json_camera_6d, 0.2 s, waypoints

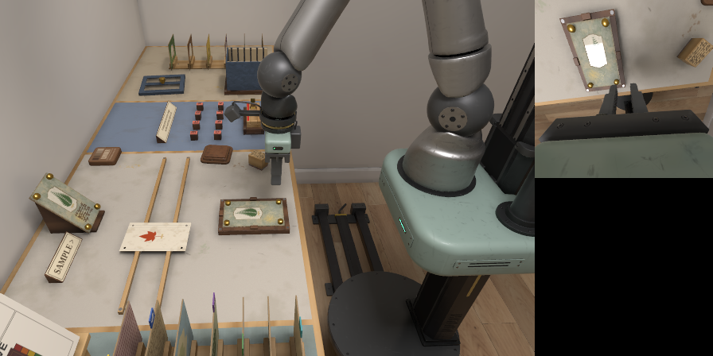R 18 -7 795, -1 78 63, 1 -63 78, 22. Base. Camera 574, 1 -78 -63
{"arm": {"position": [0.018, -0.007, 0.795], "rotation": [-1.000, -0.014, -0.003, 0.007, -0.630, 0.777], "gripper": 0.022}, "base": [0.000, 0.000, 0.000]}

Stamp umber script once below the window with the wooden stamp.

{"arm": {"position": [0.004, -0.040, 0.833], "rotation": [-0.974, -0.150, 0.171, 0.227, -0.605, 0.763], "gripper": 0.022}, "base": [0.000, 0.000, 0.000]}
